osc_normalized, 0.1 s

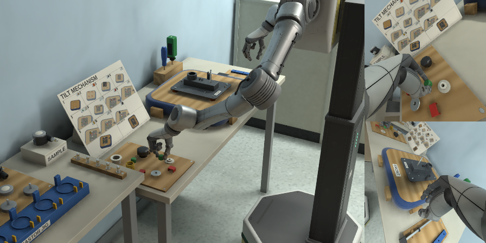R 404 -257 180, 1 0 -100, 76 65 0, 26, tips 15 29 134, 26 71 135, 6 72 135, -11 43 71. L 450 554 44, 0 0 -100, -100 -1 0, 7, tips 16 -34 134, 17 -66 135, 7 -48 72, -11 -44 64. Base. Camera -458 1999 1116, 43 -77 -48, -87 -49 0

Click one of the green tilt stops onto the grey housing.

[0.000, 0.000, 0.000, 0.000, 0.000, 0.000, 0.51, 0.000, 0.000, 0.000, 0.000, 0.000, 0.000, 0.000, 0.000, 0.000, 0.000, 0.000, 0.000, 0.014, -0.134, 0.052, 0.000, 0.000, 0.000, 1.00, 0.000, 0.000, 0.000, 0.000, 0.000, 0.000, 0.000, -0.001, -0.012, 0.000, 0.000, 0.000, 0.000, 0.000, 0.000]
